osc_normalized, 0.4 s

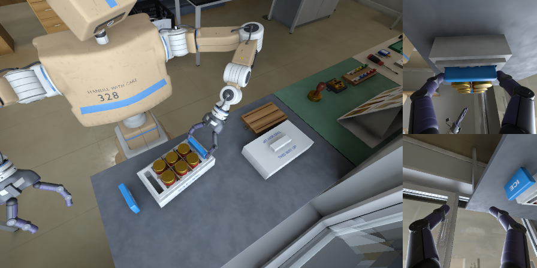R 439 -326 174, 55 15 -82, -26 97 0, 77, tips 0 -48 147, 0 46 147. L 403 162 86, 11 -63 -77, 98 18 0, 96, tips 0 57 146, 0 -55 147. Base. Camera 750 -44 741, -49 31 -82, 51 86 2

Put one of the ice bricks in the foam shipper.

[0.006, 0.067, -0.040, -0.054, 0.034, 0.125, -0.80, 0.000, -0.045, -0.003, 0.000, 0.034, 0.000, 0.001, 0.012, 0.171, 0.000, 0.001, 0.022, -0.73, 0.000, 0.050, -0.001, 0.000, -0.067, -0.001, 0.000, 0.000, 0.000]
